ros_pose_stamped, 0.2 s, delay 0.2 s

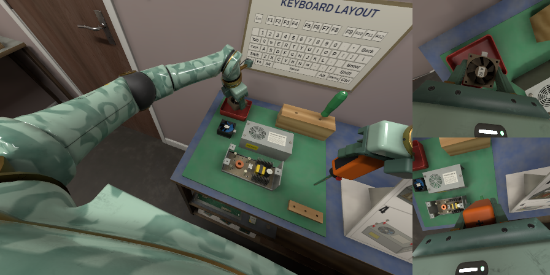R 406 -212 1048, 34 2 -94, 5 -100 -1, 42. L 652 97 885, 26 -23 -94, -65 -76 1, 59. Base. Camera 138 27 1348, 52 22 -83, 39 -92 0
right_pose: {position: {x: 0.4060, y: -0.2116, z: 1.0476}, orientation: {x: -0.985, y: -0.022, z: -0.173, w: 0.009}}
right_gripper: {position: 0.0419}
left_pose: {position: {x: 0.6516, y: 0.0973, z: 0.8845}, orientation: {x: 0.924, y: -0.339, z: 0.165, w: 0.066}}
left_gripper: {position: 0.0594}
base: {forward: 0.0000, left: 0.0000, turn_left: 0.000}

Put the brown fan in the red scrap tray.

right_pose: {position: {x: 0.4058, y: -0.2115, z: 1.0484}, orientation: {x: -0.985, y: -0.022, z: -0.172, w: 0.009}}
right_gripper: {position: 0.0320}
left_pose: {position: {x: 0.6517, y: 0.0964, z: 0.8485}, orientation: {x: 0.923, y: -0.338, z: 0.169, w: 0.069}}
left_gripper: {position: 0.0493}
base: {forward: 0.0001, left: -0.0002, turn_left: 0.000}
